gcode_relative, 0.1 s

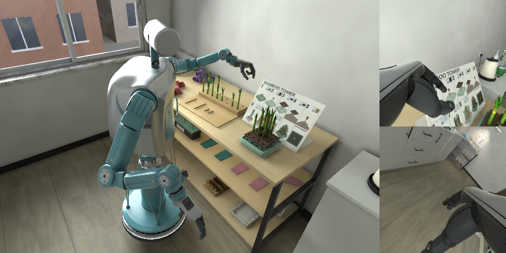R 323 -502 58, 0 -1 -100, 82 -58 0, 96, tips 15 -12 123, 21 106 124, 4 106 125. L 560 380 309, 37 -67 -64, -92 -37 -15, 12, tips 15 -28 124, 15 -66 125, 6 -44 74. Base. Camera 372 -1024 879, -10 81 -57, 99 14 2

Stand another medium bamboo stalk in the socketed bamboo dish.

T2 G91 G1 X-11.1 Y17.9 Z-10.2 A0.1 B1.4 C1.3 S12.9
